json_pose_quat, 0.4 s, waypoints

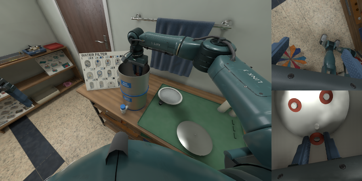R 589 -93 236, 8 -7 -99, 65 76 0, 29. L 350 398 304, 1 0 -100, 18 -98 0, 110. Base. Head -8 45. Camera 110 -11 563, 70 -10 -70, -14 -99 0
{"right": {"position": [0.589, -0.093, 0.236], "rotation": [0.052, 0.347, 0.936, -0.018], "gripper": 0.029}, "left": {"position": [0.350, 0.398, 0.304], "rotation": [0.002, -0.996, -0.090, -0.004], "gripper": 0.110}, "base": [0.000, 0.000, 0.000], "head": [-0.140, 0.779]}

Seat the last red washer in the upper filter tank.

{"right": {"position": [0.590, -0.091, 0.197], "gripper": 0.000}, "left": {"position": [0.351, 0.398, 0.304]}, "head": [-0.139, 0.780]}
